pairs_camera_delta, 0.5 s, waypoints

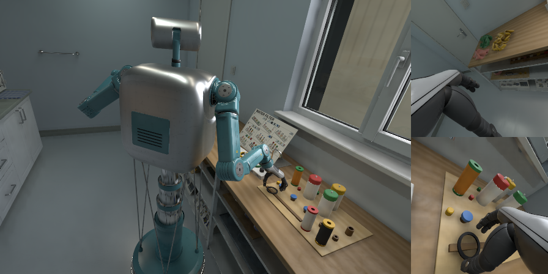R 361 262 1136, -9 90 43, 96 20 -22, 70, tips 15 4 124, 24 89 126, 7 90 125. L -486 -229 1451, -8 90 43, -38 37 -85, 96, tips 15 12 123, 21 -106 124, 4 -106 125. Base. Camera 741, 8 -90 -43

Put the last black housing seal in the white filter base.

R: position x=+1 y=+19 z=+9 rotation rx=-0.3 ry=+0.1 rz=-0.4 grip=+1 thumb thumb_x=+0 thumb_y=+0 thumb_z=+0 index index_x=+0 index_y=+0 index_z=+0 middle middle_x=+0 middle_y=+0 middle_z=+0 | L: position x=+0 y=+0 z=+0 | base forward=+0 left=+0 turn_left=+0.0
